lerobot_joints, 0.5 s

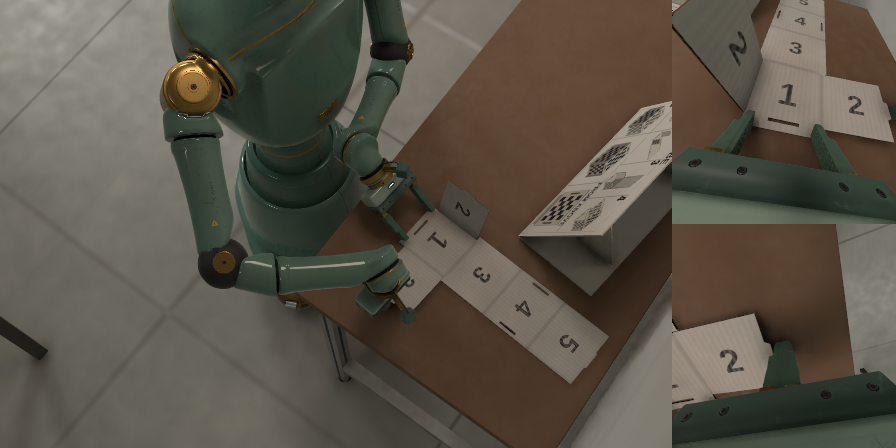R joints 71 40 -83 88 99 -96 78, 501 -227 15, 1 -1 -100, -1 -100 1, 0. L joints 20 -1 -63 100 -2 -100 92, 432 -44 18, 78 0 -63, 0 -100 0, 76. Torso joints 351. Base. Camera 883 -630 1759, -30 25 -92, 74 67 -6
{"right_j1.pos": 70.5, "right_j2.pos": 39.8, "right_j3.pos": -82.8, "right_j4.pos": 88.1, "right_j5.pos": 98.9, "right_j6.pos": -95.8, "right_j7.pos": 78.5, "right_grip.pos": 0, "left_j1.pos": 20.4, "left_j2.pos": -0.8, "left_j3.pos": -62.5, "left_j4.pos": 100.0, "left_j5.pos": -2.0, "left_j6.pos": -99.9, "left_j7.pos": 92.3, "left_grip.pos": 69, "t1.pos": 351.5, "forward.pos": 0.0, "left.pos": 0.0, "turn_left.pos": 0.0}

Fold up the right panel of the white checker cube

{"right_j1.pos": 71.7, "right_j2.pos": 39.4, "right_j3.pos": -83.0, "right_j4.pos": 89.1, "right_j5.pos": 100.1, "right_j6.pos": -97.1, "right_j7.pos": 79.8, "right_grip.pos": 0, "left_j1.pos": 20.4, "left_j2.pos": -0.7, "left_j3.pos": -62.3, "left_j4.pos": 99.0, "left_j5.pos": -1.1, "left_j6.pos": -99.3, "left_j7.pos": 92.2, "left_grip.pos": 69, "t1.pos": 351.0, "forward.pos": 0.0, "left.pos": -0.1, "turn_left.pos": 0.0}
